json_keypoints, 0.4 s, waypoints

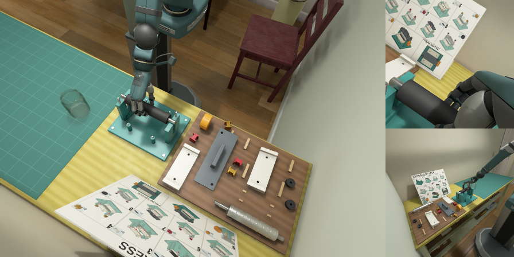R 223 -488 134, 21 -2 -98, 0 -100 3, 32, tips 14 24 124, 20 71 125, 4 71 125. Base. Camera 504 -803 790, -14 44 -89, 88 47 9
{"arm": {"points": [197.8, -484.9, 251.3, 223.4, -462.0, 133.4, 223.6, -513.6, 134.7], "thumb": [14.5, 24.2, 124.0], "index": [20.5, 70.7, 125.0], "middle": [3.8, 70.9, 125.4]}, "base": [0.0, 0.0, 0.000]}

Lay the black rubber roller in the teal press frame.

{"arm": {"points": [198.3, -484.8, 215.7, 224.1, -469.0, 98.1, 224.2, -506.2, 99.0], "thumb": [16.2, 47.0, 117.1], "index": [20.2, 56.2, 121.2], "middle": [4.1, 62.5, 122.8]}, "base": [0.1, 0.0, 0.001]}
